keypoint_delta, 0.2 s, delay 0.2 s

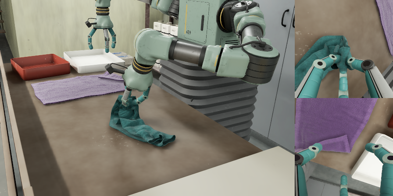R -201 285 1359, 0 100 -1, -37 1 93, 107, tips 0 -62 147, 53 31 147, -53 31 147. L -50 357 871, -25 87 42, -45 -49 75, 6, tips 0 9 147, 11 -6 147, -9 -7 147. Base. Camera 440, 1 37 93, 100 -2 0

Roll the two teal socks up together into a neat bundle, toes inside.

R500500500502500496499500504i500500500m500500500 L540529454450457518445460536t500488493i483510490m515511490 B500500500
